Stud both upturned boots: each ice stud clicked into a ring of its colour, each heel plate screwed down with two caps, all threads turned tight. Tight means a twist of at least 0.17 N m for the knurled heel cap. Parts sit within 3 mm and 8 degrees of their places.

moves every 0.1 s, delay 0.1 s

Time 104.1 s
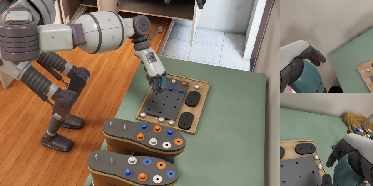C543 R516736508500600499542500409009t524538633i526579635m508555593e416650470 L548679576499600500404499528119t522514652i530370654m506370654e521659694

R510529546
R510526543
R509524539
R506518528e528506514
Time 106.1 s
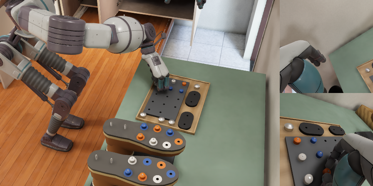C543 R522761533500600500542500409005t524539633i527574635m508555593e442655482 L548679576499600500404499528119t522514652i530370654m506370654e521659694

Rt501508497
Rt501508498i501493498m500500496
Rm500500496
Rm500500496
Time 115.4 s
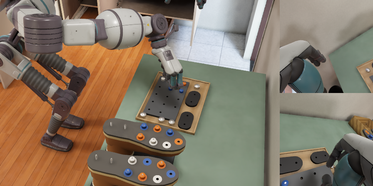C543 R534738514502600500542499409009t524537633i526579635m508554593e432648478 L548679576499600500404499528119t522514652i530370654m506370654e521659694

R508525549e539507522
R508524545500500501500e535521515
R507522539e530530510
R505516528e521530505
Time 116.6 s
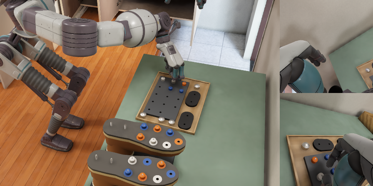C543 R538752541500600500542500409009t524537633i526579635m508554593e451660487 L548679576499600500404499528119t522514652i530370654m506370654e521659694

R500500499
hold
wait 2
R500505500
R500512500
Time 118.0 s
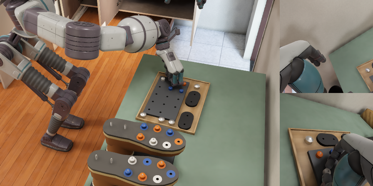C543 R539760541500600500542500409005t524538633i527573636m508554593e453664487 L548679576499600500404499528119t522514652i530370654m506370654e521659694

Rt501507497i501495497m500499496
Rt501508497i501494497
Rt501508497i501493497m500500496
Rm500500496
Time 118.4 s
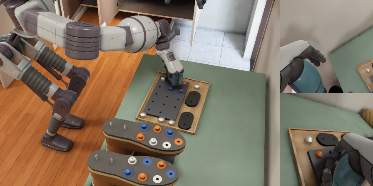C543 R539761541500600500542500409002t524540632i527573635m508553588e453664487 L548679576499600500404499528119t522514652i530370654m506370654e521659694

R500501501m500500496
Ri501492497m500500496
Rm500500496
hold
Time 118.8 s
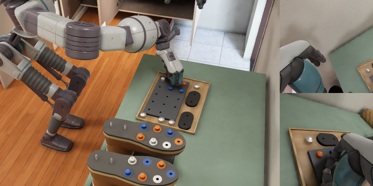C543 R539761541500600500542500409002t524540632i527573635m508554583e453664487 L548679576499600500404499528119t522514652i530370654m506370654e521659694

Rt501508497m500500497
hold
R500498500m500501498
R500493500
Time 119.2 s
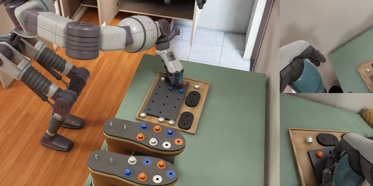C543 R539760541500600500542500409002t524541633i527572635m509554580e453664487 L548679576499600500404499528119t522514652i530370654m506370654e521659694

R500484498m500502498e495496497
R499475495
R497469483
R494469466
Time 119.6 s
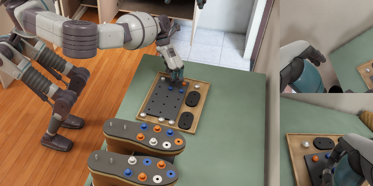C543 R538751538500600500542500409003t524540633i527572635m508556578e449660485 L548679576499600500404499528119t522514652i530370654m506370654e521659694

R492472453
R492473449e460494475
R492472450e462497478
R492472451e462497480
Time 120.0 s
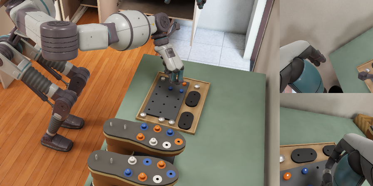C543 R534739517500600500542500409003t524541633i527572635m508556578e432657475 L548679576499600500404499528119t522514652i530370654m506370654e521659694

R492472451e463498482
R492472450e465500484
R491473450e465501485
R491473450e468500488
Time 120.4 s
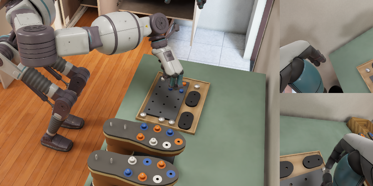C543 R531727497500600501542501409003t524540633i527572635m508556578e417657468 L548679576499600500404499528119t522514652i530370654m506370654e521659694

R492473450e469501489
R492474450e473502491
R492476449e473504491
R491480447e476506492
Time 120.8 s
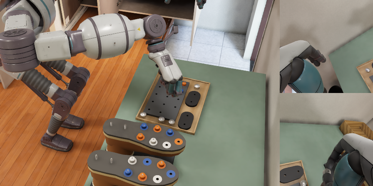C543 R527716475500600501542501409003t524541633i527572635m508556578e405658464 L548679576499600500404499528119t522514652i530370654m506370654e521659694

R491486445e478507493
R491491444e480507494
R491496444e482510494
R491499444
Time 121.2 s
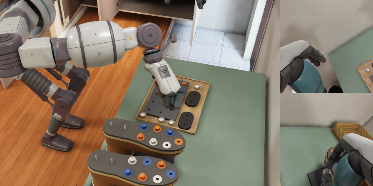C543 R523712452500600501542501409003t524541633i527572635m508556578e396661462 L548679576499600500404499528119t522514652i530370654m506370654e521659694

R490502443
R491502443
R491503443
R491502444e494510497
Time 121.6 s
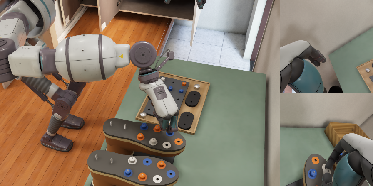C543 R519713428499600501542501409003t524541633i527572635m508556578e392664460 L548679576499600500404499528119t522514652i530370654m506370654e521659694

R491502444
R491503443
R491503445
R492502450
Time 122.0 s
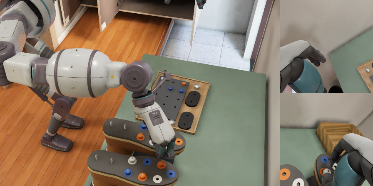C543 R514714404499600501542501409003t524541633i527572635m508556578e392666460 L548679576499600500404499528119t522514652i530370654m506370654e521659694

R494501459
R496501472
R498500486
R500499495
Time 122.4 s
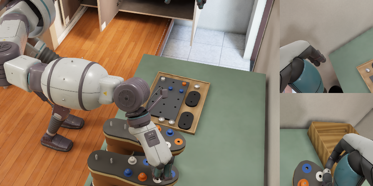C543 R512714391500600501542501409003t524541633i527572635m508556578e394666460 L548679576499600500404499528119t522514652i530370654m506370654e521659694

hold
R501500501499500500500
Rt501507498i502492495
hold
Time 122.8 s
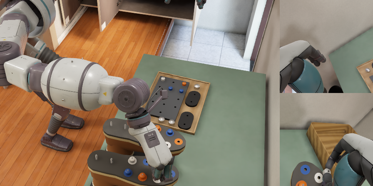C543 R512714391500600500542500409003t524540633i527572635m508556578e394666460 L548679576499600500404499528119t522514652i530370654m506370654e521659694

R500502500
R500506500
R500511500
R501516500
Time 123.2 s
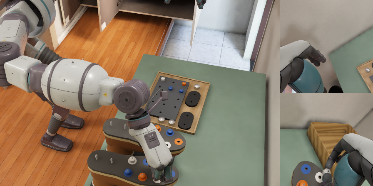C543 R512716391500600500542500409003t524540633i527572635m508556578e394667460 L548679576499600500404499528119t522514652i530370654m506370654e521659694

R501517500
R501514500
R500509500
R500507500
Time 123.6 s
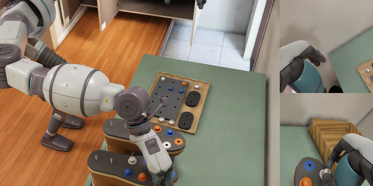C543 R512722391500600500542500409003t524540633i527572635m508556578e394668460 L548679576499600500404499528119t522514652i530370654m506370654e521659694

R500505500
hold
hold
hold
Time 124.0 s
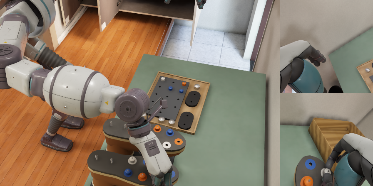C543 R512723391500600500542500409003t524540633i527572635m508556578e394669460 L548679576499600500404499528119t522514652i530370654m506370654e521659694

hold
Rt501504499i501496498
Rt500500499i500499500
R500499500t500499500i500501500
Rt500499500
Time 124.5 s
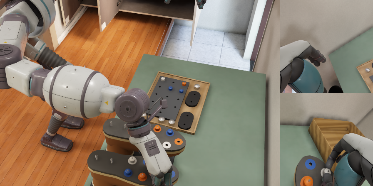C543 R512723391500600500542500409004t524540633i528573635m508556578e394669460 L548679576499600500404499528119t522514652i530370654m506370654e521659694

Rt500499500i500501500
Rt500498500i500502500
R500500501t500494500i499506499m500500501
R500499501i499507500m500499506
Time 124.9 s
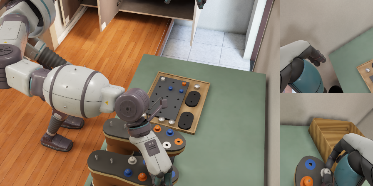C543 R512723391500600500542500409007t524538633i527575635m508556578e394669460 L548679576499600500404499528119t522514652i530370654m506370654e521659694

R500494501t501498500i499505500m500498509
R500487502t500502500i499501500m500499513e500499500
R503481511t501501500i500498500m500500509e498497501
R505479523500501500500t500503499i500495499m500500503e498494501
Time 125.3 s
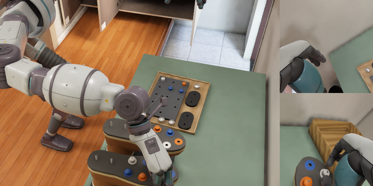C543 R513720392500600500542500409011t524535633i526580635m508554590e394668460 L548679576499600500404499528119t522514652i530370654m506370654e521659694

R509484538500502500500t500500501i500500501m500500502e497494501
R512493549500502500500t500503499i500498499m500500499
R513499554500502501500t500501501i500502501m500500501
R513500554501502501500t500501500i500501500
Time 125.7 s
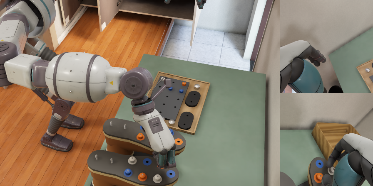C543 R517714409501600499540499408009t524537633i526578635m509554592e393666460 L548678576499600500404499528119t522514652i530370654m506370654e521659694

R513500555501502500500
R513500555501502500500e511494503
R513500554501502501500e513493504
R513499554501502501500e517492505
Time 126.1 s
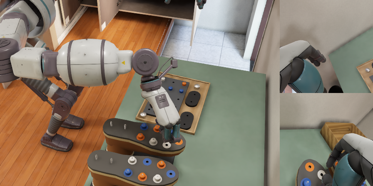C543 R522714432501600499537499407009t524537633i526579635m509554592e396663461 L548679576499600500404499528119t522514652i530370654m506370654e521659694

R514499554501502501500
R513501554501502501500
R513504554501502500500
R513508553500502500500e524494508
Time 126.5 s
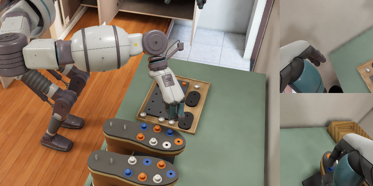C543 R528714454500600500534500406009t524537633i526579635m509554592e404658464 L548679576499600500404499528119t522514652i530370654m506370654e521659694

R513514552500502501500
R513519550501502501500
R512524548501502500500
R511527547501502500500
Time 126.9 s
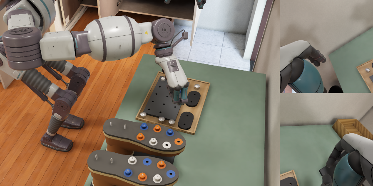C543 R534720476500600500531500405009t524537633i526579635m509554592e416656468 L548679576499600500404499528119t522514652i530370654m506370654e521659694

R511529546501502500500e531503512
R511530545500502500500e533506513
R511530545500502500500
R511529546500502500500
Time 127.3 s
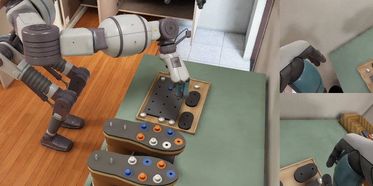C543 R539733495500600499528499404009t524537633i526579635m509554592e430657474 L548679576499600500404499528119t522514652i530370654m506370654e521659694

R511529546501502501500
R511530545501502501500
R510528542500502500500e532509519
R509525537500502500500e528511517
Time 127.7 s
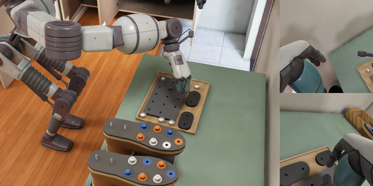C543 R543745515500600500525500403009t524537633i526579635m509554592e445660482 L548679576499600500404499528119t522514652i530370654m506370654e521659694

R506517527
R504510517
hold
R500501501
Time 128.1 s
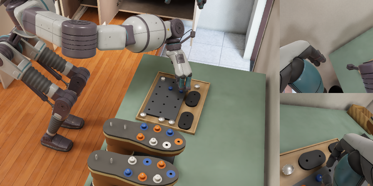C543 R546752525500600500523500403009t524537633i526579635m509554592e451662487 L548679576499600500404499528119t522514652i530370654m506370654e521659694

hold
R500500500
R500501500
R500506500
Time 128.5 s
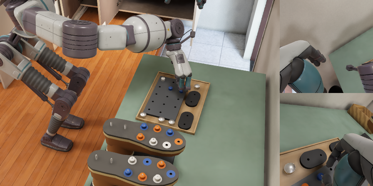C543 R546752525500600500523500403009t524537633i526579635m509554592e451662486 L548679576499600500404499528119t522514652i530370654m506370654e521659694

R500511500
R501515500
R501517500t500501500i500498500
R500515500t500505500i500495500
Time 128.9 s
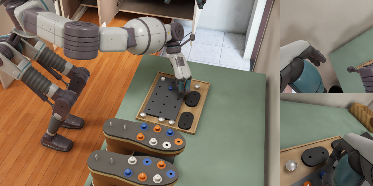C543 R546758525500600500523500403009t524537633i526579635m509554592e453664487 L548679576499600500404499528119t522514652i530370654m506370654e521659694

R499511501
R500506501i501495500
R500502500t500498500i500498500
Rt500500499i500497499
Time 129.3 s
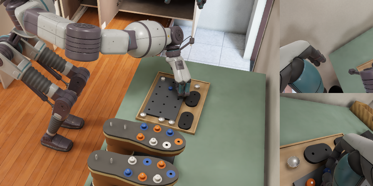C543 R546760525500600500523500403003t524541633i527575636m509554592e453665487 L548678576499600500404499528119t522514652i530370654m506370654e521659694

Rt501504498i501495498m500500496
Rt501508497i501493496
Ri501494497m500500496
R500500500t501508497i501493497m500500496
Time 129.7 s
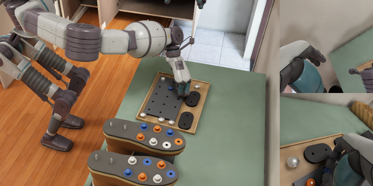C543 R546761525500600500523500403002t524541632i527573635m509554589e453665487 L548679576499600500404499528119t522514652i530370654m506370654e521659694

R500496500m500500496
R500490500m500500496
R500480498m500500496e494493497
R499472493e490492494
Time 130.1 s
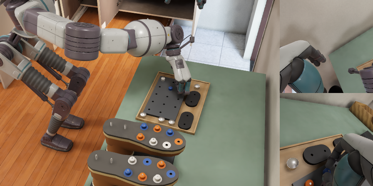C543 R546756525500600500523500403002t524541632i527573635m509554584e452664486 L548679576499600500404499528119t522514652i530370654m506370654e521659694

R496469478500502500500m500500496
R494468463
R492470456500502500500
R492469454500502500500m500502498
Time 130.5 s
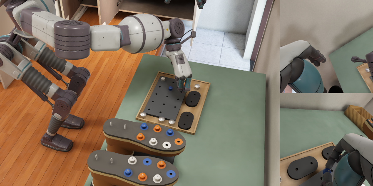C543 R543743512500600500521500402002t524541632i527573635m509554580e442659481 L548679576499600500404499528119t522514652i530370654m506370654e521659694

R492469454500503500500
R492470454500503500500e471495484
R492470455e474497486
R493470454500502500500e475496488
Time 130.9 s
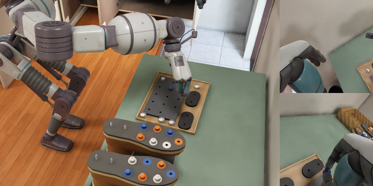C543 R540730492500600500518500402003t524541632i527573635m509556578e430656474 L548678576499600500404499528119t522514652i530370654m506370654e521659694

R493470455499502500500e477496490
R492471454499503500500
R492472453
R492476452500502500500
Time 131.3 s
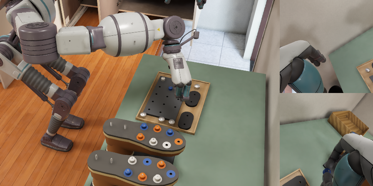C543 R537718473500600500515500401003t524541632i527573635m509556578e421654470 L548679576499600500404499528119t522514652i530370654m506370654e521659694

R491482449500503500500
R491488447
R491493446499502500500e485508492
R491498446499503500500
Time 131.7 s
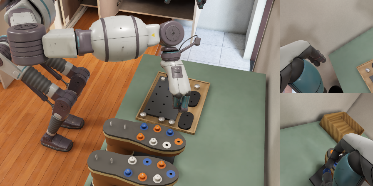C543 R532712451499600501511501401003t524541632i527573635m509556578e414655468 L548679576499600500404499528119t522514652i530370654m506370654e521659694

R491502446
R491502446499502499500
R491502446499502499500
R491502446499502500500
